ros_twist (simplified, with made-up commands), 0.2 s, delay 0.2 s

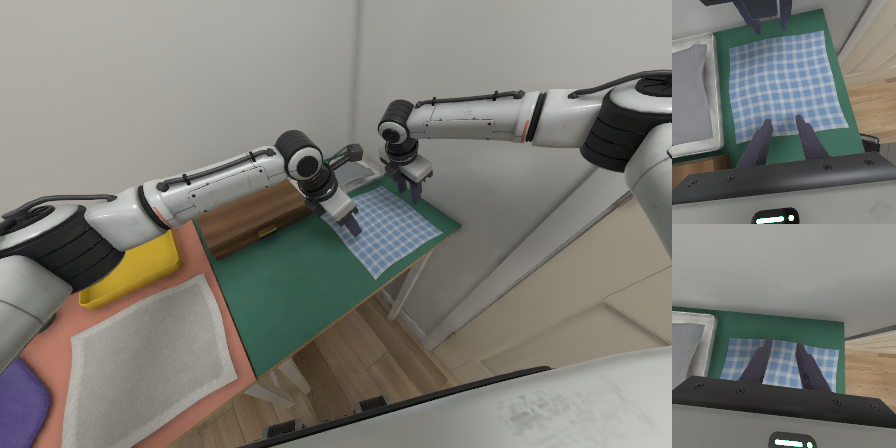R 587 -326 840, 17 -41 -90, -93 -36 -2, 44. L 510 -129 839, 17 -41 -90, -93 -36 -1, 44. Base. Head -12 48. Camera 147 -16 1261, 65 -14 -74, -21 -98 0

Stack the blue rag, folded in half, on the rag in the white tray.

right_twist: {linear: {x: -0.001, y: -0.001, z: -0.002}, angular: {x: 0.01, y: 0.04, z: -0.03}}
right_gripper: {position: 0.044}
left_twist: {linear: {x: -0.002, y: 0.002, z: -0.002}, angular: {x: 0.00, y: 0.00, z: 0.00}}
left_gripper: {position: 0.044}
cmd_vel: {linear: {x: 0.000, y: 0.000}, angular: {z: 0.00}}
head: {pan: 0.00, tilt: 0.00}
